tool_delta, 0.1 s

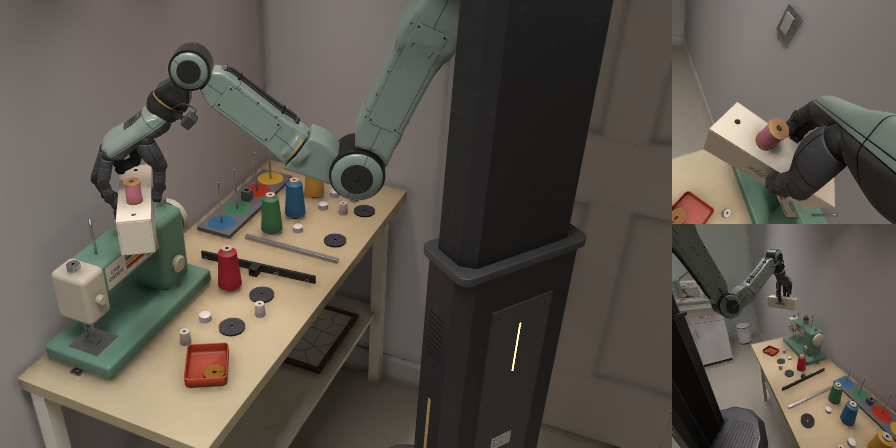R -363 711 1219, 0 100 -1, -98 0 -19, 52, tips 20 20 149, 31 91 150, 8 91 149, -13 52 67. Base. Camera 1102, 0 54 84, 100 0 0

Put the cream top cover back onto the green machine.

R462512498500499518485t503531493i498484497m499485496r500500500 B500500500
